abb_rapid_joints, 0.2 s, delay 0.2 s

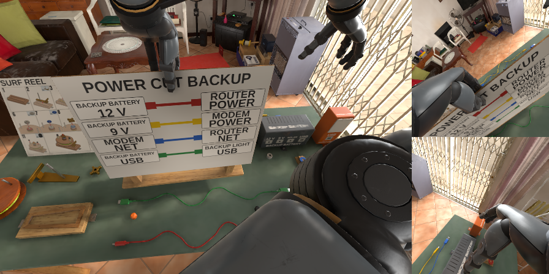R joints 100 135 -85 109 -109 106 -69, 330 -596 375, 28 -6 -96, -50 -86 -9, 96, tips 17 -13 122, 29 106 123, 6 107 125, -18 107 121. L joints 118 34 -73 88 -82 79 -127, 409 -167 409, -13 8 -99, -86 50 15, 0, tips 16 -40 123, 24 -54 124, 6 -54 124, -13 -53 121. Torso joints 663. Base. Head -35 50. Camera 114 -44 613, 53 -37 -77, -57 -82 0
T_ROB_R: MoveAbsJ [99.9,135.5,-84.6,108.7,-108.7,105.8,-69.3], vmax, fine, tool0;
T_ROB_R: g_MoveTo 96.0;
T_ROB_R: Set_thumb [16.9,-12.8,121.9];
T_ROB_R: Set_index [29.1,106.1,123.5];
T_ROB_R: Set_middle [5.6,107.1,124.6];
T_ROB_R: Set_ring [-18.0,106.9,121.0];
T_ROB_L: MoveAbsJ [118.1,34.0,-73.4,88.1,-81.6,78.9,-127.2], vmax, fine, tool0;
T_ROB_L: g_MoveTo 0.0;
T_ROB_L: Set_thumb [16.1,-40.2,122.7];
T_ROB_L: Set_index [24.1,-54.2,124.2];
T_ROB_L: Set_middle [5.6,-54.2,123.7];
T_ROB_L: Set_ring [-13.1,-53.4,120.9];
Set_torso [663.0];
Set_base [0.0,0.0,0.0];
Set_head [-35.0,50.1];

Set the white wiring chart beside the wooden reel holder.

T_ROB_R: MoveAbsJ [99.9,135.6,-84.6,109.0,-108.7,105.8,-69.1], vmax, fine, tool0;
T_ROB_R: Set_thumb [16.8,-12.7,121.9];
T_ROB_R: Set_index [29.1,105.9,123.5];
T_ROB_R: Set_middle [5.6,107.0,124.6];
T_ROB_R: Set_ring [-18.0,106.8,121.1];
T_ROB_L: MoveAbsJ [118.4,41.8,-73.3,93.1,-79.5,81.5,-125.5], vmax, fine, tool0;
T_ROB_L: Set_thumb [22.6,-77.8,100.7];
T_ROB_L: Set_index [22.1,-33.2,113.3];
T_ROB_L: Set_middle [5.6,-43.9,118.3];
T_ROB_L: Set_ring [-12.2,-47.6,118.3];
Set_torso [664.2];
Set_head [-34.8,50.0];
